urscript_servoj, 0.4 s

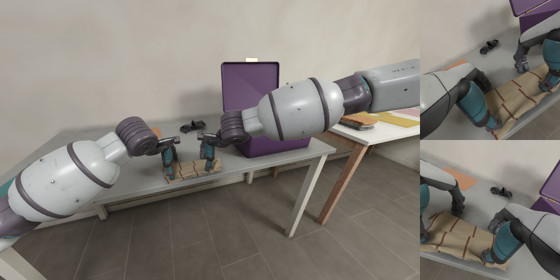R joints -22 133 50 115 56 -46 92, 801 -157 824, 9 19 -98, 99 -7 8, 59, tips 21 19 154, 30 98 155, 6 98 155. L joints 103 31 -60 109 43 -81 60, 808 -15 824, 5 -18 -98, -99 14 -8, 89, tips 22 -1 153, 30 -111 155, 6 -111 155. Torso joints 237. Base. Head -16 28. Camera 278 -25 1211, 85 -24 -47, -28 -96 0
servoj([-0.3838, 2.3228, 0.8768, 2.0048, 0.9825, -0.7970, 1.6144]) # right
rq_move(129) # right
set_thumb([0.021, 0.019, 0.154]) # right
set_index([0.030, 0.098, 0.155]) # right
set_middle([0.006, 0.098, 0.155]) # right
servoj([1.7954, 0.5474, -1.0431, 1.8946, 0.7436, -1.4222, 1.0406]) # left
rq_move(63) # left
set_thumb([0.022, -0.001, 0.153]) # left
set_index([0.030, -0.111, 0.155]) # left
set_middle([0.006, -0.111, 0.155]) # left
set_torso([0.237])
set_base([0.000, 0.000, 0.0000])
set_head([-0.2805, 0.4852])

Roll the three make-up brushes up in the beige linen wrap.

servoj([-0.3851, 2.3194, 0.8757, 2.0143, 0.9735, -0.8009, 1.6229]) # right
rq_move(105) # right
set_thumb([0.022, 0.012, 0.153]) # right
set_index([0.030, 0.102, 0.155]) # right
set_middle([0.006, 0.102, 0.155]) # right
servoj([1.7909, 0.5515, -1.0431, 1.9069, 0.7392, -1.4248, 1.0457]) # left
rq_move(39) # left
set_thumb([0.021, 0.005, 0.153]) # left
set_index([0.030, -0.116, 0.155]) # left
set_middle([0.006, -0.117, 0.155]) # left
set_base([0.000, 0.000, 0.0002])
